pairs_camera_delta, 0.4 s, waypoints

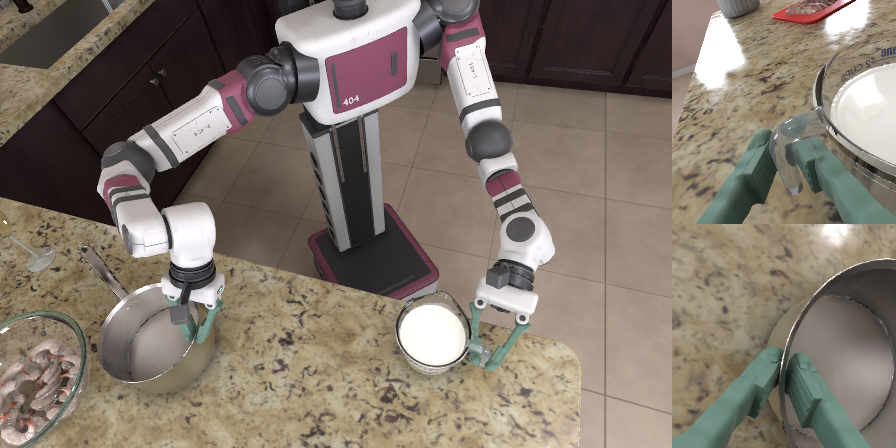R -238 184 718, -12 86 50, -97 -20 11, 2. L 229 209 650, -39 90 -18, -88 -30 37, 6. Camera 739, -13 -57 -81

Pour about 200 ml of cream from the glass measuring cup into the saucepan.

R: position x=+0 y=+0 z=+0 rotation rx=+0.0 ry=-0.4 rz=-0.1 grip=-2 | L: position x=-1 y=-9 z=-12 rotation rx=+1.5 ry=-2.4 rz=+1.4 grip=-6
